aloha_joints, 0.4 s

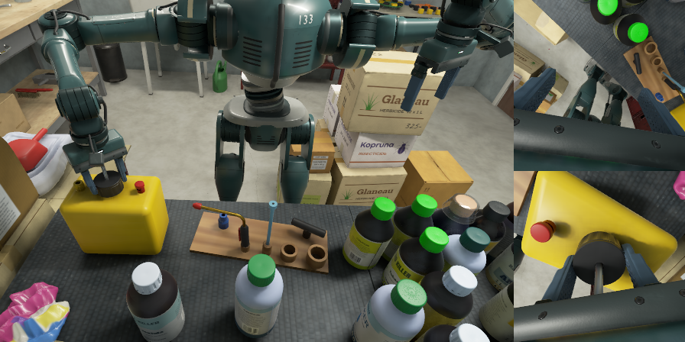R joints 79 80 -88 110 -95 82 170, 389 -397 217, 0 0 -100, 65 -76 0, 59. L joints 121 73 -90 122 -66 110 -95, 327 307 439, 1 0 -100, 52 -85 0, 110. Torso joints 444. Base. Camera 908 -79 731, -75 5 -66, 1 100 6
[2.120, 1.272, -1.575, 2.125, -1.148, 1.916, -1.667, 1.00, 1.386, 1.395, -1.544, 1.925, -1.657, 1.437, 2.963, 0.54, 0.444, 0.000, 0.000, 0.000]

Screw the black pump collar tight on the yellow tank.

[2.120, 1.272, -1.576, 2.125, -1.148, 1.916, -1.667, 1.00, 1.386, 1.395, -1.544, 1.925, -1.657, 1.437, 2.963, 0.67, 0.444, 0.000, 0.000, 0.000]
